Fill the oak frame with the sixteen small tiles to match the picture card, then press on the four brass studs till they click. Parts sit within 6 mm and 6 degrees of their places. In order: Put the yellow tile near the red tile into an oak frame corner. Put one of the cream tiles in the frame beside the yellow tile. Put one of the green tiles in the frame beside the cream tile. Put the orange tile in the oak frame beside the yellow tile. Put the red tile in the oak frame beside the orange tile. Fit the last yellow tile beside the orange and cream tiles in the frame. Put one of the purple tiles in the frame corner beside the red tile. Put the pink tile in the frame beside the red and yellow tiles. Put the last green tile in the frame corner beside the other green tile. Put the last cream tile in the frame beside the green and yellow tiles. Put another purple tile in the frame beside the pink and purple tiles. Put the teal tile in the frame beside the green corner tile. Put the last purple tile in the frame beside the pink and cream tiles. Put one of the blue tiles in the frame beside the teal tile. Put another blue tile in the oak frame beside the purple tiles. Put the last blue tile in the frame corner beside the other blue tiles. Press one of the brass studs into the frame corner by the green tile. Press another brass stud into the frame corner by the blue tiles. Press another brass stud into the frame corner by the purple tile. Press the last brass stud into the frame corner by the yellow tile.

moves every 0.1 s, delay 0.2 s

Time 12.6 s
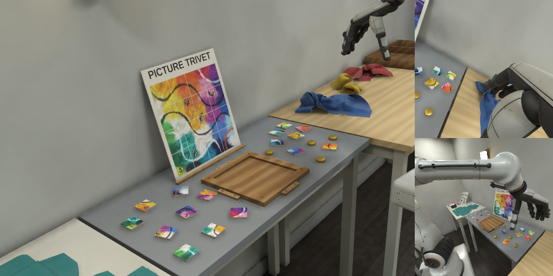C523 R633596639500600499440501580136t521485675i530648677m506649678r482650673l460647646e675529515

hold
Ri499500500m500498500
Ri497500500m500473498r500485502l500497502
Ri494500500m501437479r501441491l502469509
Ri493500499m502423446r502416458l509424494
Rm503445439r503430424l511414454
Rm502477457r501468434l507445436
R500500500r501494466l501486451
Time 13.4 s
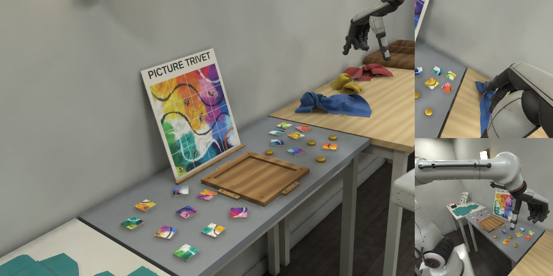C523 R633596639500600499440501580100t521484675i522644678m508567628r484562630l468569638e675529515

Rm500498491r501500492l499502478
Ri499501500m500500493r501500497l501501492
R499500499500499500500t500506501i500496500l501500496
R498502499500497500500t500511501i500490500l501500498
R495505498499494501500t500513501i500488500
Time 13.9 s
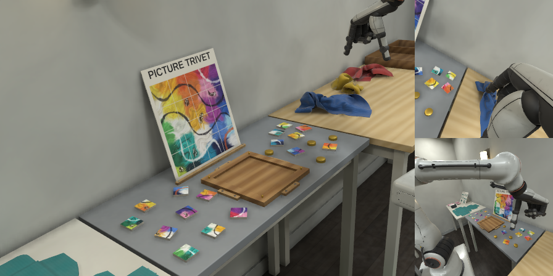C523 R633596639500600499439501580095t521486676i521642678m509562606r486557594l470555586e675529515

R491509497499491502500t500513500i500489500
R488512497499487502500t500512500i500488500
R484515497498484502500t500512500i500488500
R482516498497483502500t500513500i500489500
R481517498497483503500t500512500i500488495
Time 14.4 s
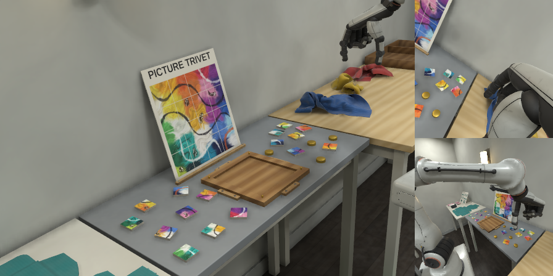C523 R626603638498600497422501563061t522508677i522620678m509562605r486557594l470555585e674528521

R480517498497482503500t500510499i500488488
R479518499497482502500t500509494i501488481
R478518500497482502500t500510487i500496491
R477517501496482502500t501509484i501497491
R476517502496482502500t500503491i501499496
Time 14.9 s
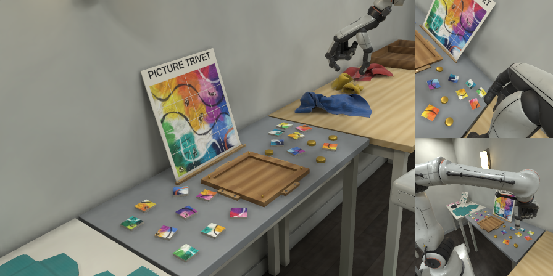C523 R616611637497600491407500537037t522525671i522603661m509562605r486557594l470555585e671527536

R476517502497483501500t501504491i501500501
R474518502497483501500t501507493i499509520m500500499r500501499l500500498
R473517503497483501500t500502496i498506513m500500501r500501500l500500499
R471517504496482501500t500499501i500497495m500500501
R471517504496482501500t499503504i501486488m500500498r500500499l501500499
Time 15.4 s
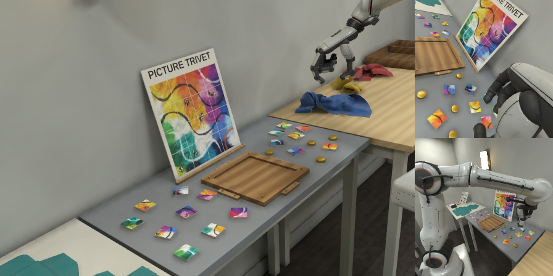C523 R602621638500599484400501503031t523534655i522610674m509562605r486557593l469555584e664532557

R470517504497482501500t501513500i503481489m500499495r500500496l501501496
R469517504497483500500t501521495i503479492
R467517504497483500500i502486494m500500495r500500496l501501496
R465517504497483500500t501491499i499509497m500500503r500500503l500500503
R469514504497485500500t500481502i498518500m500500503r500500503l500498504
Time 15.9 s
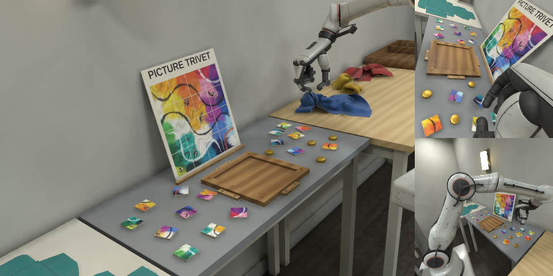C523 R583631641508597479406500466000t524552653i525583656m509561599r486557589l470556580e651544578

R474512503498487500500t499482502m500500503
R480509502499491500500m500501503r500500502l500500502
R487505500499494500500
R494502500
R499501500500499500500
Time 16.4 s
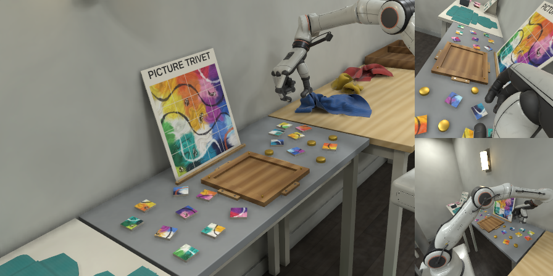C523 R572636643513597477414499449028t523532655i523601657m509562605r486557593l469555585e639559589

hold
hold
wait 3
R501498500
hold
R501498499
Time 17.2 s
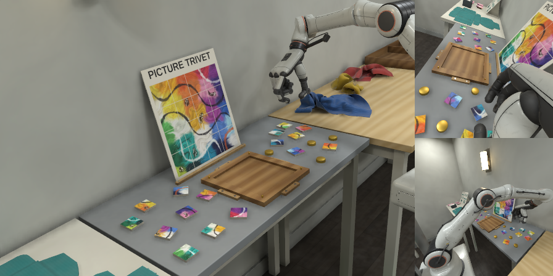C523 R571637643513596477414499448029t523531655i523601657m509562606r486557594l469555585e638560590

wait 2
R501500500
R501503500e500505500
R501510499e500511500
R501517499e500517500
R501522499e500520501
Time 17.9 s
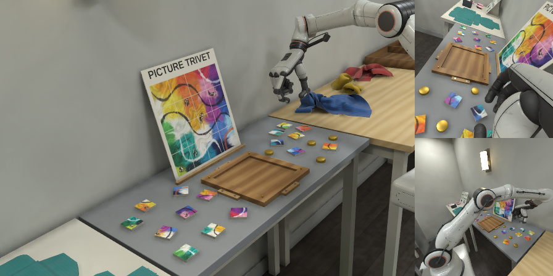C523 R572639643513597477414499448029t523531655i523601657m509562606r486557594l469555585e638562590

R501523499e500521501
R501521499e500521500
R501520500e500521500
R501520500e500521500
R501518500e500520500
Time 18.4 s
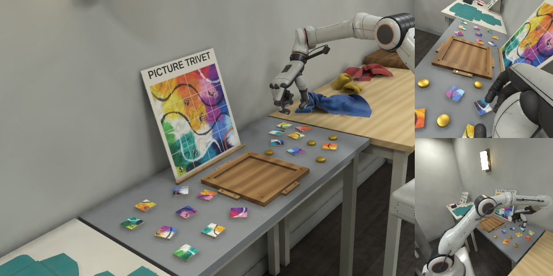C523 R572651643513596477414499448029t523531655i523601657m509562606r486557594l469555585e638573590

R501517499e500520500
R501519499e500520500
R500519499e500520500
R500518500e500520500
R501517500e500520500
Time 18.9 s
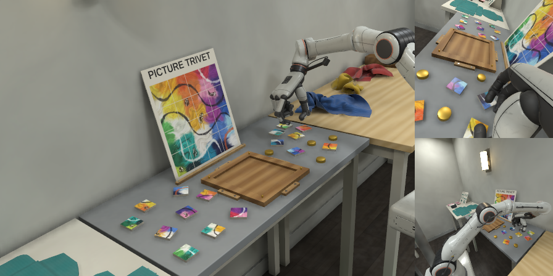C523 R572661643513596477414499448029t523531655i523601657m509562606r486557594l469555585e638583590

R501517499e500520500
R501513499e500519499
R501508499e500514499
hold
hold
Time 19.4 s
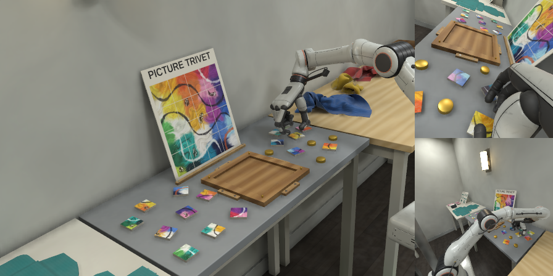C523 R572670643513596477414499448029t523531655i523601657m509562606r486557594l469555585e638593590

R500499500
hold
hold
R504502502
R506504505500501501500
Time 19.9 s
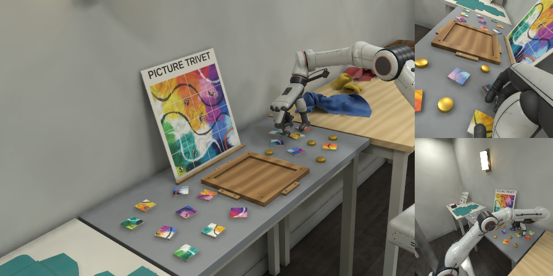C523 R571670643513596477414499448029t523531655i523601657m509562606r486557594l469555585e638593590

R506504506
R505503504500501500500
R503503501
R502504500
R501506499
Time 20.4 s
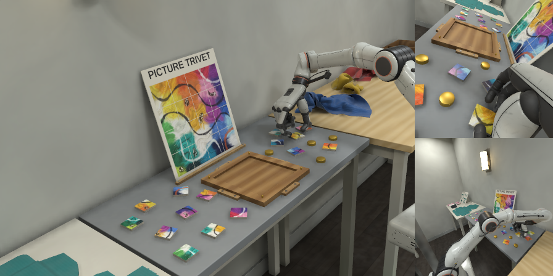C523 R574672645512596477414499449029t523531655i523601657m509562606r486557594l469555585e639594591

R500507499t501506499i500498499
R500505499t501509499i500495499
R501502500
Rt500502499i500498499
Rt500507497i501492497m500500497r500500497l501500497
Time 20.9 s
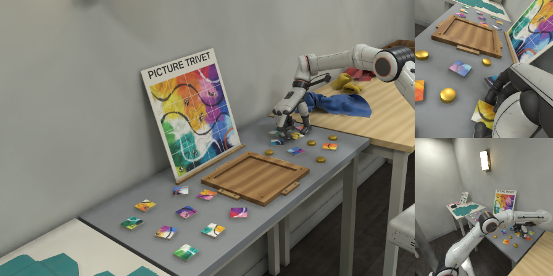C523 R574675645512597477414499449023t524536655i523600656m509562606r486557594l469555585e639595592

Rt501512495i502487495m500499495r500500496l501501496
Rt501510497i502489497r500500496
Rt501511497i502489497m500500495r500500496l501501496
R500499499t501512496i502488496m500500495r500500496
R499496498500501500500r500501496l501501497
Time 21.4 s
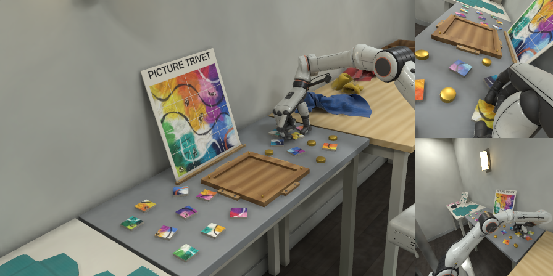C523 R574675645512597477414499449022t524536654i524599656m509561601r486557589l470556581e639595592

R497491495500502500500t501513496i502487496m500500496r500501496l500501497
R491486488501505501500t501514495m500500496r500501496l500501497
R483483481501509501500t501515495i502486495m500500496r499501496l500501497
R475483473500513500500m500501497l500501497
R470485467500516500500i502485495m500501497r499502498
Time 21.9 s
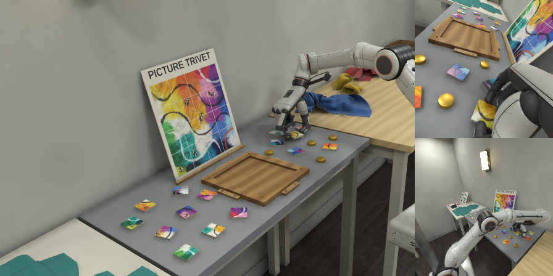C523 R570671642511597477411499455022t524536655i524599656m509561594r486558583l470558575e640589587

R467488463500518501500
R466490462501518501500m500502498r500502498l500501499
R466492462501518501500
R465492461501519502500
R466494462501519502500
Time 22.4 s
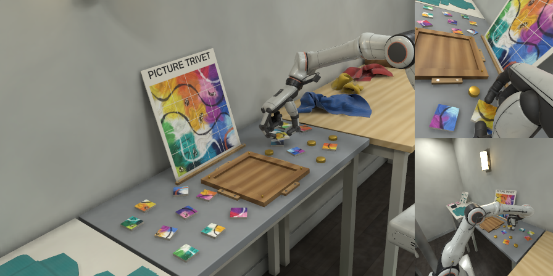C523 R550665622504596474401500487024t524536655i524598656m509564589r486561580l469560573e641576569

R466495462501518502500
R465496461501518502500
R465496461501519502500
R465497461501519501500
R466498461501518501500
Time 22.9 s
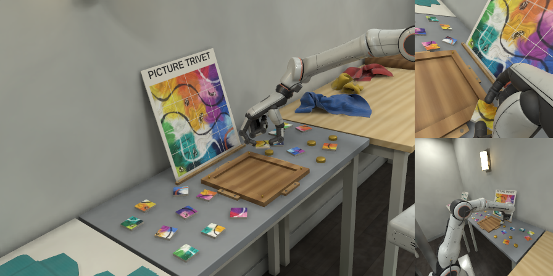C523 R533663604495597474402500518024t524536655i524598656m509564589r486561580l469560572e643569554

R470499465501516502500
R472500468501515502500
R473501470500514501500
R476502472500513501500
R476502473501512501500
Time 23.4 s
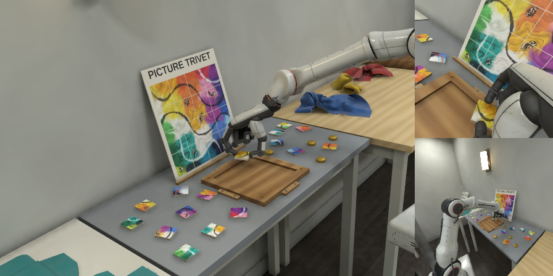C523 R515664585487597477412500548024t524536655i524598656m509564589r486561580l469560572e641568545

R477503474501511501500
R478506474501511501500
R483508480500509501500
R490508488500506501500
R496506495
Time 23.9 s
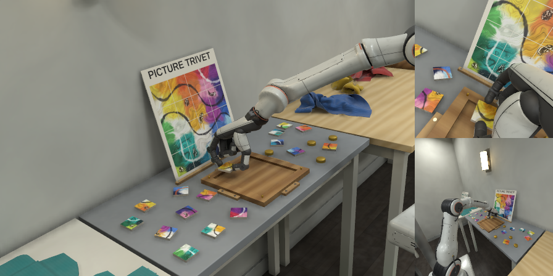C523 R501667572482597481425499566024t524536655i524598657m509564589r486561580l469560572e634570540

hold
hold
hold
R502500501
R502502502
R502503502
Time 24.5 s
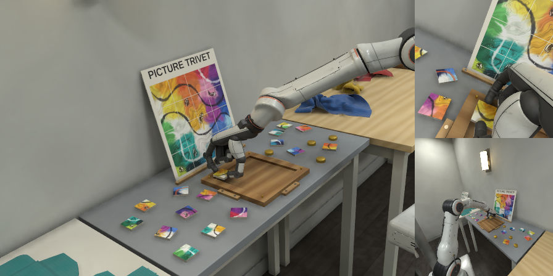C523 R499669570481597482427499569024t524536655i524598657m509564589r486561580l469560572e632571540

R502504501
R502504501
R501503501t501512496i502489496
R498501500t500504499i500496499
R496501500t500499500i500501500
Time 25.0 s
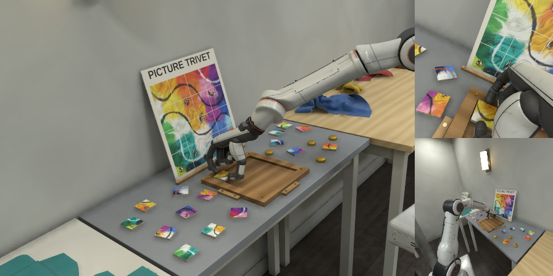C523 R499672571481597482427499569024t524536655i524598657m509564589r486561580l469560572e632571540

R497501499t500499500i500502500
Rt500499500i500503501
hold
Ri499503501
R501500500t500498500i499504501
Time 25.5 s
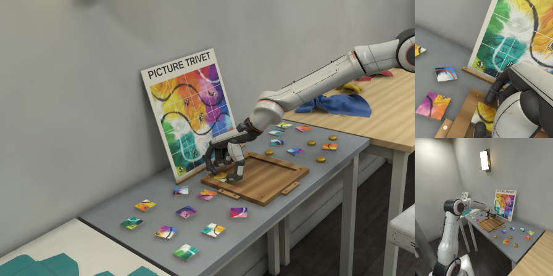C523 R498672571481597482427498569026t523534655i524599656m509564589r486561580l469560572e630572540

R502496502i499506503
R505492506
R511489516
R517488526500501500500t500499500i500499499m500498507r500500504l501497504
R523488535i500498498m500499508r500498505l500498504
R527489541500501500500i500498499m500500508r500497510l500499506
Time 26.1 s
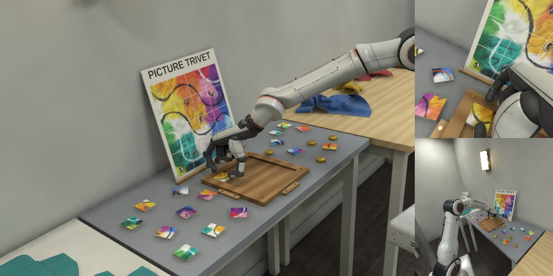C523 R501669576481597482427499569030t523533655i523604659m509564589r486561580l469560572e634570541

R529491544500502500500m500500508r500499506l500499503
R531493546m500499507r500500505l502497505
R530495546500502499500m500499506r500500503l502498505
R529496545r500499504l501499504
R529496545500502500500
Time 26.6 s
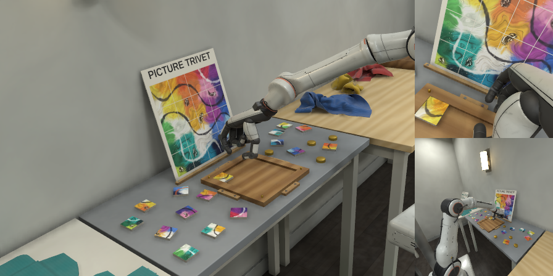C523 R516664598480596482429499571029t523532655i523602657m509562603r486558590l470555580e642568546

R530497545r500499502l500500502
R531498546501502500500
R531499546
R530499545501502499500
R531500547
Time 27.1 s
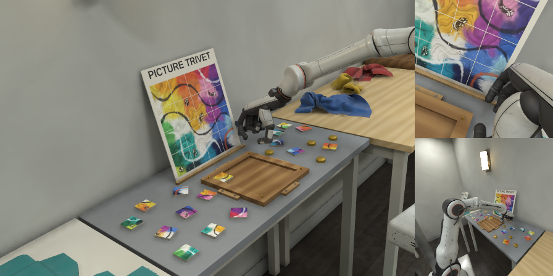C523 R532663622480596483431499573029t523532655i523602658m509562605r486557594l470555585e646567552

R530501545500502500500
R530502546500502500500
R530503545
R530503544501502500500
R530505545
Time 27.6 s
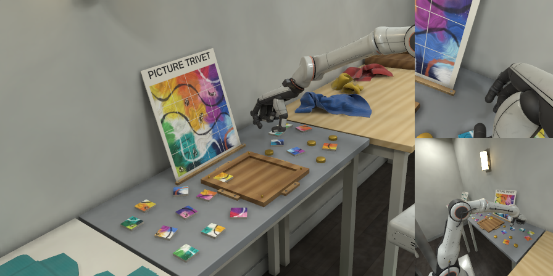C523 R548664647479596483433499574029t523532655i523602658m509562605r486557594l470555585e648570562

R528507542500502499500
R525509536
R520510529501501500500
R512510518
R507509509501501500500
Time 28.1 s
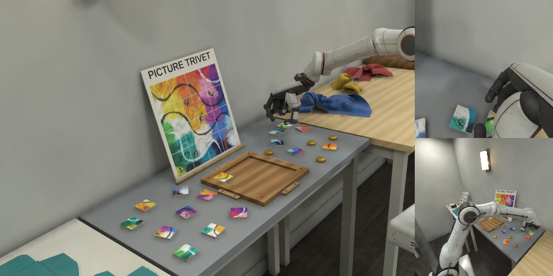C523 R563668669480596483435500576029t523532655i523602658m509562605r486557594l470555585e649576573

hold
R501500500
hold
hold
R502503500500501500500
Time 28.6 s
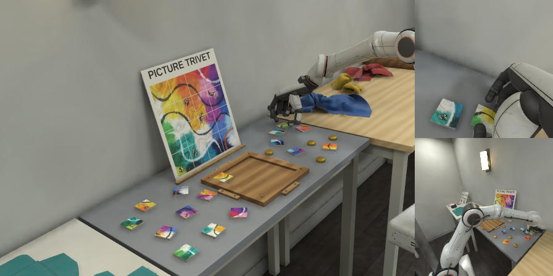C523 R565671673479596484436499577029t523532655i523602658m509562605r486557594l470555585e649577575

R503506501
R502508501
R501506500t500502499i500497499
R500504500t501504499i501495499
R501501500
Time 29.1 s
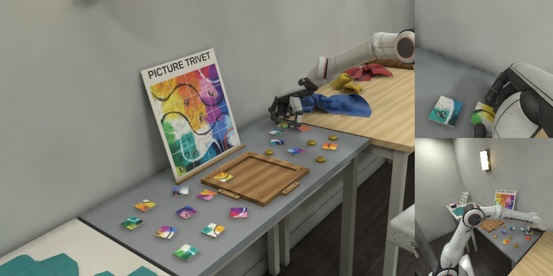C523 R566675674479596484436499577027t523533655i523601657m509562605r486557594l470555585e648577576

R501500499t501506500i501495500
Rt500504499i500497499
Rt500504499i501496498m500500498r500501498l500501498
Rm500500496r500501497l500501497
Rr500500496l501501497
R500499499m500500497r500500497l501500498
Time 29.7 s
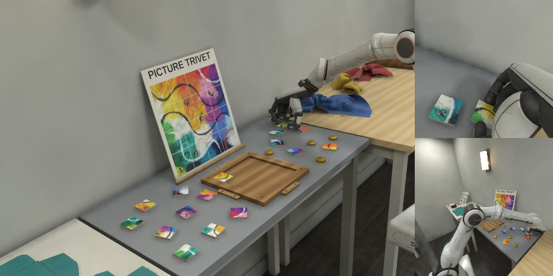C523 R566675674479596484436499577024t524535655i524598656m509562604r486557593l470556584e648577576

R499495498
R497490494
R493486484
R487484472500499500500t500505499i500495499m500500499r500501498l500500499
R481485461
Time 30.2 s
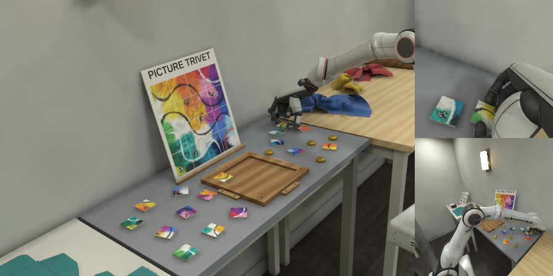C523 R564672671479596484436499577023t524535655i524598656m509562600r486557589l470556581e648576573

R478486455500498500500t500507498i500494498m500500498r499501498l500501498
R476489452500498500500
R476491451500498500500t501508497i501493497m500500497r500500498l500501498
R476493450
R476494450500498500500t501509497i501491497m500500498r500501498l501500498
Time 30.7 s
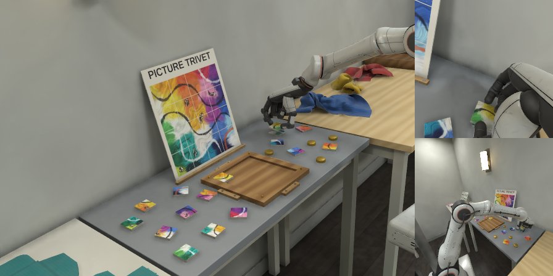C523 R553666650479597484435498576023t524535655i524598656m509562598r486558587l469557579e649569559

R477495452499498500500
R476495450499498500500t501511497i502490497m500501498r500501498l501500498
R476496450499498500500
R476497451499498500500t501512496i502489496m500501498r500501498l500501499
R476497451499498500500
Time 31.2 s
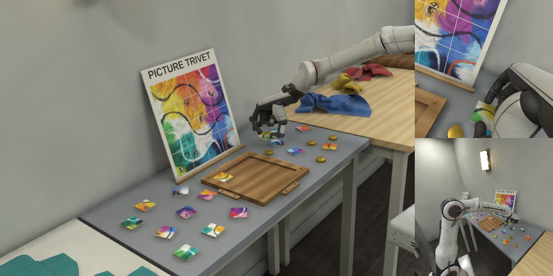C523 R539664623480597484433498574023t524536655i524598657m509563595r486559584l470557576e650565548

R476498450499498500500t501513495i502487495m500500498r499501498l500501499
R476499450500498501500
R477500451500498501500
R476500450499498500500t501515495i502485494m500500498r500500498l500500499
R476501451499498500500
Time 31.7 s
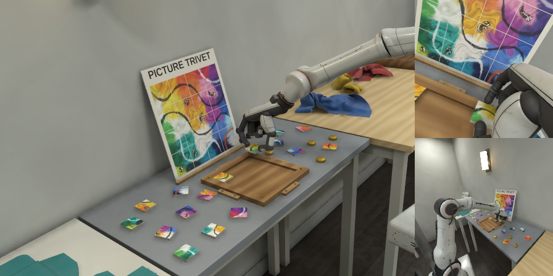C523 R525664597481597484431498572023t524536655i524598657m509563592r486560582l469559575e649565541

R477503451499498501500t501516494i502484494m500501498r500501498l500501498
R478505453499498501500
R481507459
R484508466
R490509477499499500500
